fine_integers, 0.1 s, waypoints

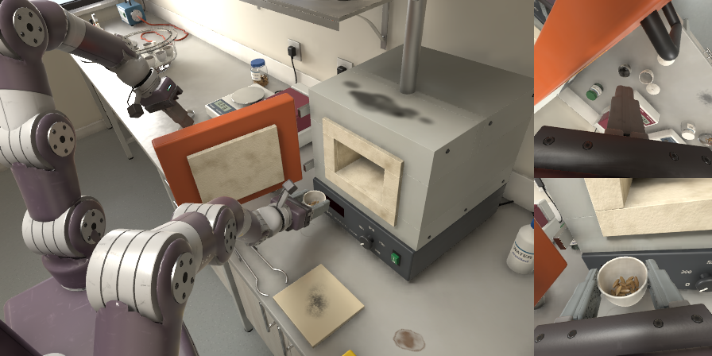R 578 160 153, 92 18 -35, 20 -98 1, 59. L 385 404 376, 40 -14 -90, -47 81 -34, 0. Camera 158 -414 848, 35 68 -64, 82 -55 -14
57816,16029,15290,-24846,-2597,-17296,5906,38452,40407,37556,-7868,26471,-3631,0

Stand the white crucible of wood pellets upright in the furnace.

58275,13011,19477,-24941,-2316,-17411,4924,38449,40399,37561,-7869,26461,-3619,0
